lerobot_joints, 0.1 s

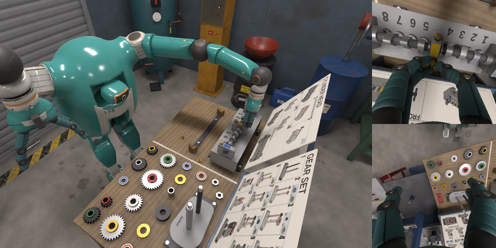R joints 126 85 -84 96 -62 107 131, 418 -319 1205, 0 0 -100, 0 100 0, 126, tips 0 -75 146, 12 74 147, -12 74 147. L joints 99 48 -87 34 -75 88 117, 639 350 978, 0 -1 -100, -35 94 -1, 4, tips 0 11 145, 12 -12 147, -12 -8 146. Torso joints 470. Base. Camera 901 -341 1629, -49 53 -70, 73 69 1
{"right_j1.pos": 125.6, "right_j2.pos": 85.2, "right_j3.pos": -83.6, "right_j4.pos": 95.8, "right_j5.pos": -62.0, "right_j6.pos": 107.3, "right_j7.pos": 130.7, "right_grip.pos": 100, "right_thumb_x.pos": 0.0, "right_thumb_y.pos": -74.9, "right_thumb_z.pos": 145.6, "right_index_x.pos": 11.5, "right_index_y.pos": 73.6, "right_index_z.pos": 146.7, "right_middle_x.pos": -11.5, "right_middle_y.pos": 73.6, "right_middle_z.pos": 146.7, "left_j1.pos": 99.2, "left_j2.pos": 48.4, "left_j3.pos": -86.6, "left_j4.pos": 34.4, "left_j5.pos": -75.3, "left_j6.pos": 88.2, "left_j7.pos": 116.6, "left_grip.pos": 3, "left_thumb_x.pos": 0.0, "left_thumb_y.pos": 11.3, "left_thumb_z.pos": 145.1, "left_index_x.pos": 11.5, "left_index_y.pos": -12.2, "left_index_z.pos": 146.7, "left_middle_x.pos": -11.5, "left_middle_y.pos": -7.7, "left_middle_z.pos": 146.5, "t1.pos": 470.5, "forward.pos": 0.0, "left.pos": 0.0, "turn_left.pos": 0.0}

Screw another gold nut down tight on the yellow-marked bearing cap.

{"right_j1.pos": 125.7, "right_j2.pos": 85.3, "right_j3.pos": -83.6, "right_j4.pos": 95.9, "right_j5.pos": -62.0, "right_j6.pos": 107.3, "right_j7.pos": 130.7, "right_grip.pos": 100, "right_thumb_x.pos": 0.0, "right_thumb_y.pos": -74.9, "right_thumb_z.pos": 145.6, "right_index_x.pos": 11.5, "right_index_y.pos": 73.6, "right_index_z.pos": 146.8, "right_middle_x.pos": -11.5, "right_middle_y.pos": 73.6, "right_middle_z.pos": 146.8, "left_j1.pos": 98.9, "left_j2.pos": 47.8, "left_j3.pos": -85.4, "left_j4.pos": 33.2, "left_j5.pos": -76.4, "left_j6.pos": 89.1, "left_j7.pos": 86.6, "left_grip.pos": 0, "left_thumb_x.pos": 0.0, "left_thumb_y.pos": 3.3, "left_thumb_z.pos": 142.3, "left_index_x.pos": 11.5, "left_index_y.pos": -4.9, "left_index_z.pos": 143.8, "left_middle_x.pos": -11.5, "left_middle_y.pos": -1.7, "left_middle_z.pos": 143.5, "t1.pos": 470.5, "forward.pos": -0.2, "left.pos": 0.1, "turn_left.pos": 0.0}
